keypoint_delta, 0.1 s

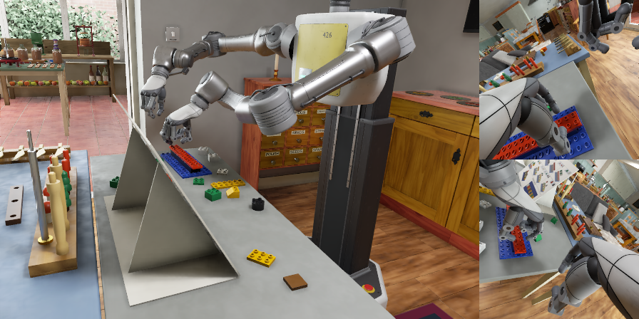R -293 300 1283, 0 100 0, -31 0 -95, 15, tips 16 28 122, 17 73 124, 7 47 80, -11 44 71. L -199 364 1167, -9 99 9, 84 2 54, 16, tips 16 -28 122, 18 -73 124, 7 -47 80, -11 -44 71. Base. Camera 414, 2 33 94, 100 -5 0

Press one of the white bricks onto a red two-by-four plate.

R500500500499500496501500504t500500500i500500500m500500500r500500499 L512491497500500501499499503t500500500i500500500m500500500r500500500 B500500500
